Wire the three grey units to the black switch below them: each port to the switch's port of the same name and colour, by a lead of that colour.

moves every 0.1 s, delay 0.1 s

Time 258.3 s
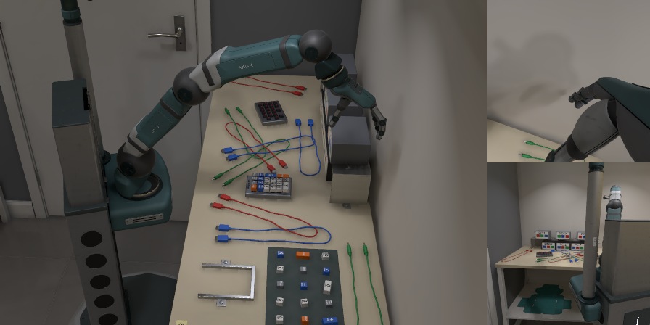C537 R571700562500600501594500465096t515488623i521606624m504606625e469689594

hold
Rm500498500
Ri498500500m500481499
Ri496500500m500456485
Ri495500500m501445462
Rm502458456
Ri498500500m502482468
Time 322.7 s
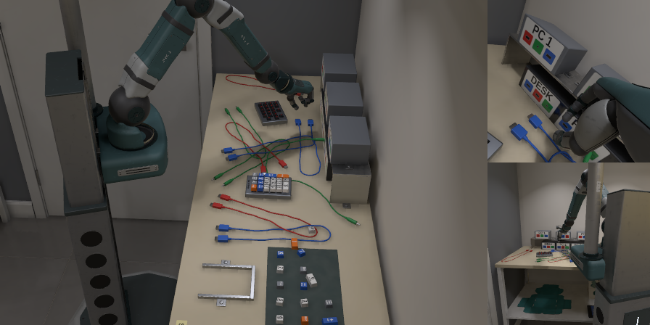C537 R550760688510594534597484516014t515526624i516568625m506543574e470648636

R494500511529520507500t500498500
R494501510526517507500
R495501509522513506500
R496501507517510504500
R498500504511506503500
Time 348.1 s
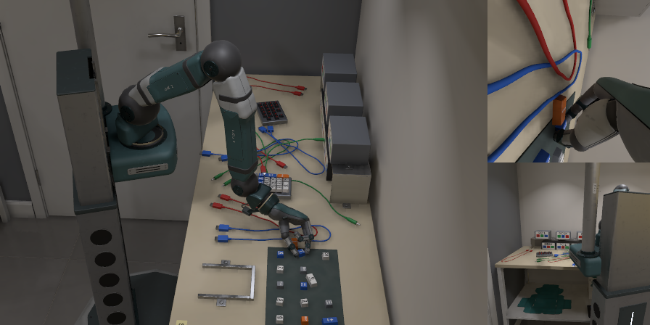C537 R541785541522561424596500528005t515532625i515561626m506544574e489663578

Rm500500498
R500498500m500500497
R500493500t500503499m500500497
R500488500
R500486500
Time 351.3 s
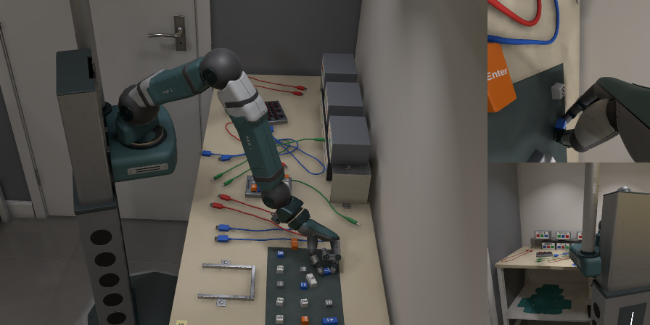C537 R556785524510575434599500514005t515532625i516560626m506544569e489666574

R502499497520515501500
R501499497519516500500
R501500496518517499500
R501500496517517498500
R500501497515516498500
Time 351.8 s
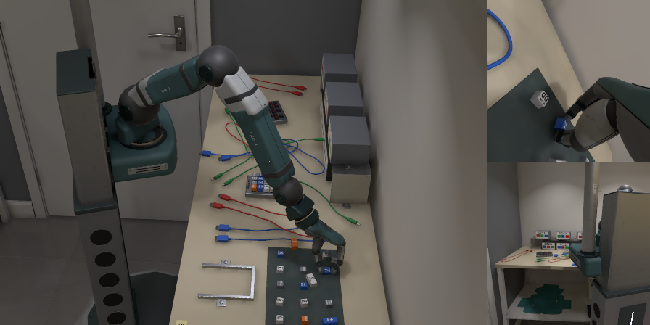C537 R557784523496592462599499487005t515532625i516560626m506544569e487664574

R500501497513515498500
R500501497510512498500
R500502498506508498500
R500502499503504499500
hold
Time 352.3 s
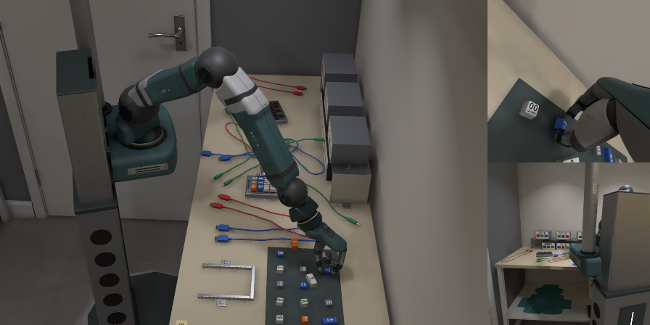C537 R557784523493598480594499467005t514532625i516560626m506544569e486664572

hold
Rt501502499i500498499
Rt500501500i500499500
Rt500499500i500501500
Rt500497500i500503500
hold
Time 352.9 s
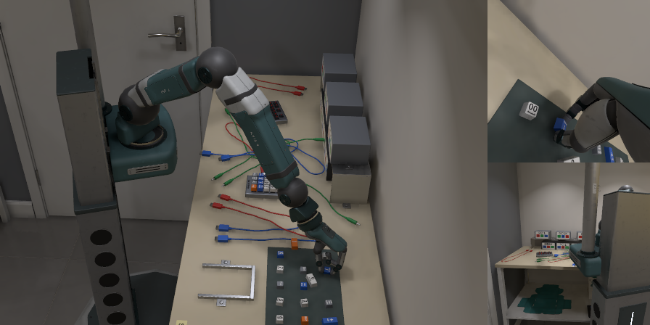C537 R557784523493598481594500466006t514531625i516560626m506544569e486664572

hold
hold
Ri499503501
R500501499500500500500i499504501
R500501499502503499500
R500501498504506498500t500501500
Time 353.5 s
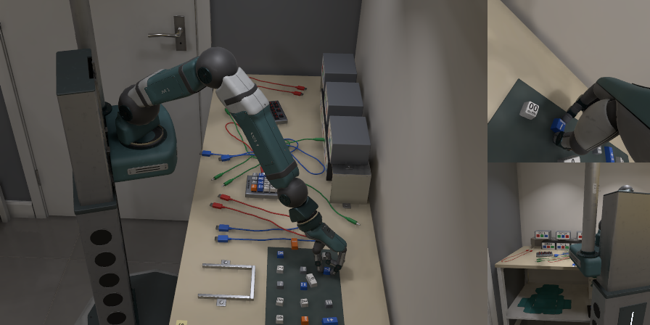C537 R557784523493598481594500466009t514529624i516561625m506544569e486664572

R500501497506510497500i499504501
R500501497509513495500
R499501497511517494500i500504501
R499501497512520492500
R498501496512521491500i500504500
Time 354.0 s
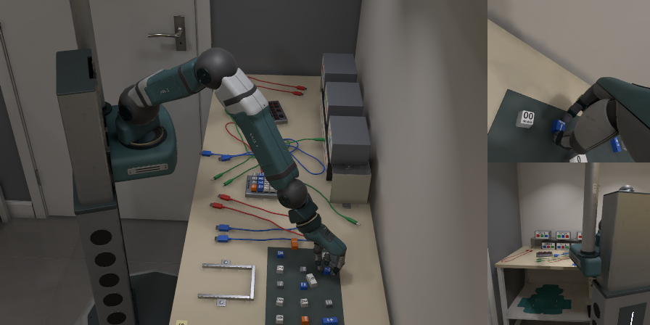C537 R557784523497600494585500448009t514530624i515563626m507544569e486664571

R498501497511520490500
R497501497510520489500
R497501498510520488500
R497502498510520488500i500498500
R497502499509519487500t501499501i500497500
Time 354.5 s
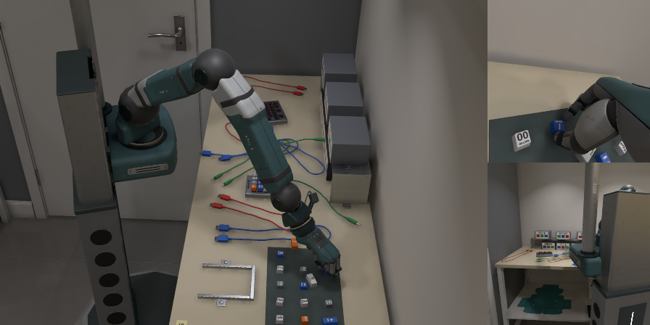C537 R556784523517598512561499421010t514530624i516567626m507544569e484664570

R497502499507517487500
R497503500506514488500
R498503500505511490500t501498500
R499503500503508493500
R500502500501504496500t501497500
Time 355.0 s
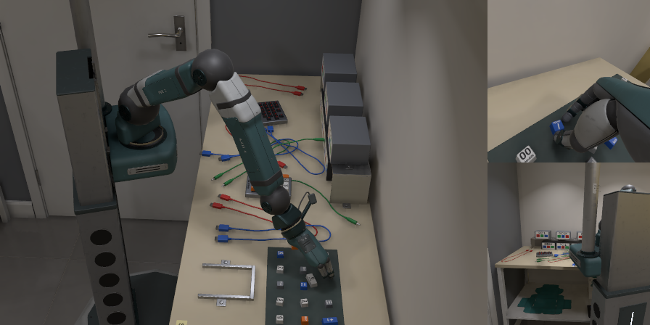C537 R556784523540590516537500407008t514531625i516564626m507544569e484664569

R500502500
hold
hold
Rt500490500i499508499m500500502
Rt500489500i499509499m500499503
Rt500489500i499509499m500499503
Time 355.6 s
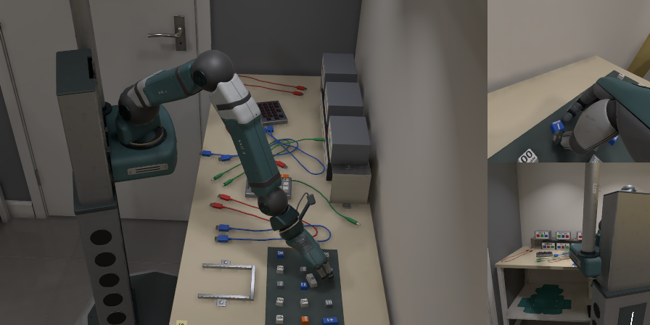C537 R556784522544588516533500406014t516526624i515567625m507544570e484665569

Rt500492500i500506500m500500502
Rt499499500i500502500m500501503
Rt500512499i501491499m500501501
R501500501499498502500t501527494i503477495m500500498
R503500501498495505500t503541485i505464486
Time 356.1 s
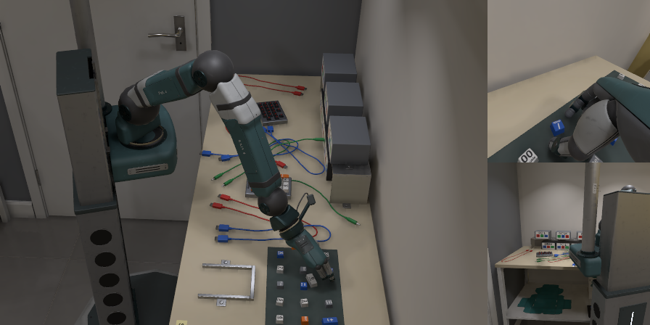C537 R556784523544588516533500406022t516521624i515572625m507544574e484665569

R505498501495490509500t499493501i499507502m500500501
R506496502493484513500t498480505
R506496502491480515500
R506498502489477516500t499491502
R504499502487474515500
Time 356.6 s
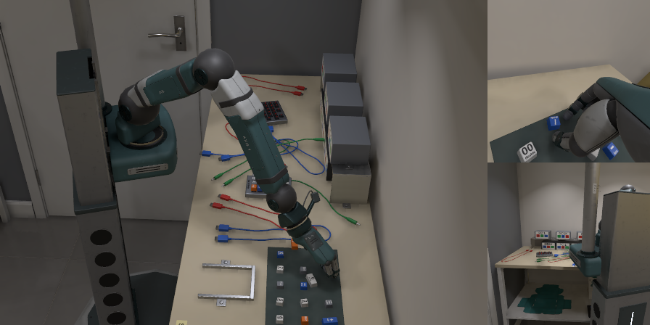C537 R557784523525596515553499415015t515526624i516569625m507544574e484664570

R503499503486473514500
R503499503485474512500
R503500503486476510500
R501501502488480508500
R500501502491485506500
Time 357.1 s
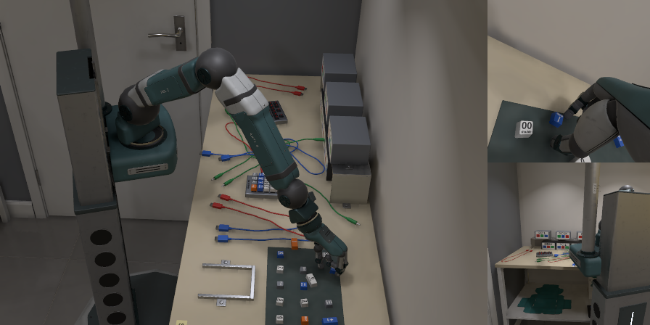C537 R558784524499600495585498447019t515523625i515571626m507544574e486664572

R500501502495491504500
R501501501498496502500
hold
hold
hold
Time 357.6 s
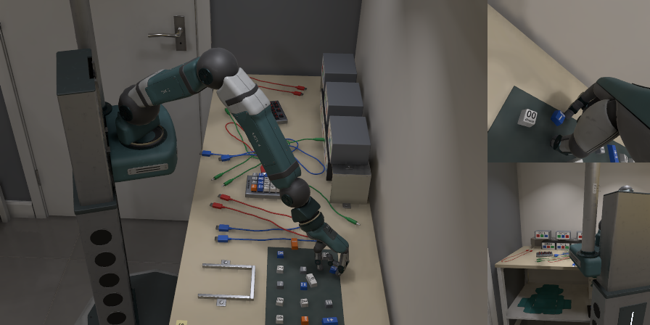C537 R558784524494599486592500460019t515523625i515571626m507544574e486665572

Rt500506500i500495500
hold
Rt500506500i500494500
Rt500505500i500494500
Rt500504500i500494500
Rt500505500i500494500
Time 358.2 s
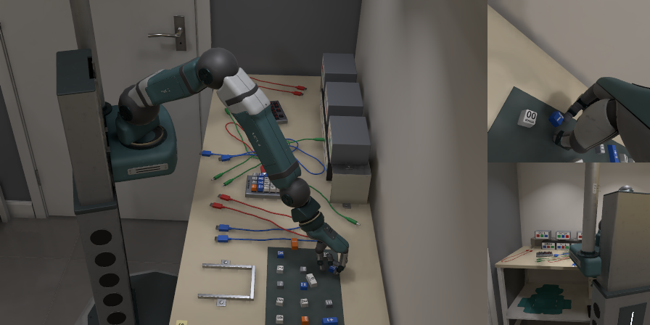C537 R558784524494599486592500460008t515531625i515564626m507544574e486665572

Rt500505500i501493500
Rt500505500i501493500
Rt500505500i501493500
Rt500505500i501493499
R499500500501502499500t500505500
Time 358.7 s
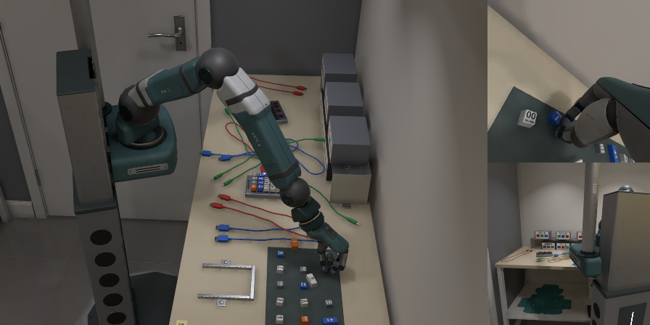C537 R558784524494599486592500460000t515538625i516554626m507544574e486665572

R499500499503505498500t500503499
R499500498506510497500t500503499i500496499m500500499
R499500498509514495500m500500498
R499500498511519493500m500500497
R498500497512522491500i501496499
